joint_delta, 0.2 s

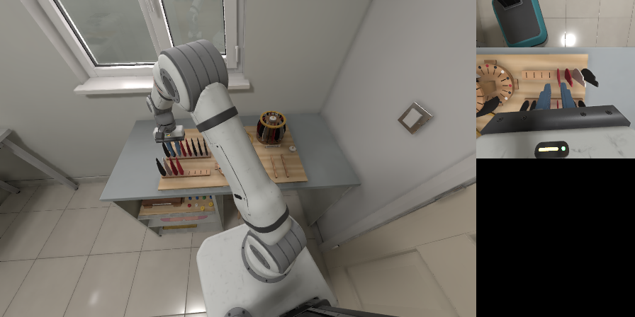R joints -21 34 96 7 59 28, 548 213 186, -18 5 -98, 20 98 1, 19. Torso joints 516. Base. Head -20 52. Camera -6 124 760, 58 -22 -78, -35 -94 0

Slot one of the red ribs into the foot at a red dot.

R493522499511480544500
